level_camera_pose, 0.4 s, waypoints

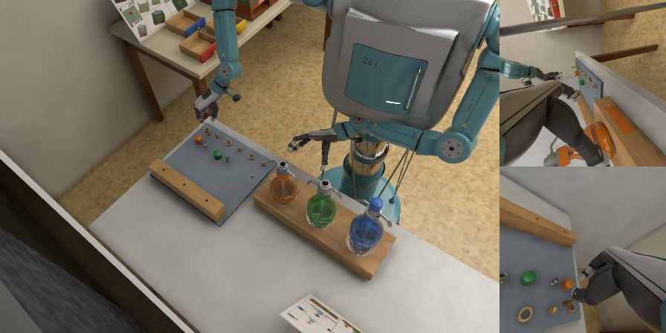R -251 1014 939, -5 100 -1, -96 -5 -26, 10, tips 15 29 124, 15 64 126, 6 43 74. L 103 1043 752, -54 57 -62, 76 0 -66, 96, tips 16 19 119, 21 -113 121, 4 -113 122. Base. Camera 1896, -7 82 57, 100 9 0
R437753485495600499404495474010t500500500i500500500m500500500 L526761438446557438576500434096t500500500i500500500m500500500 B500500500

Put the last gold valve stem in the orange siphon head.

R432763495495600499403495477010 Li500497498
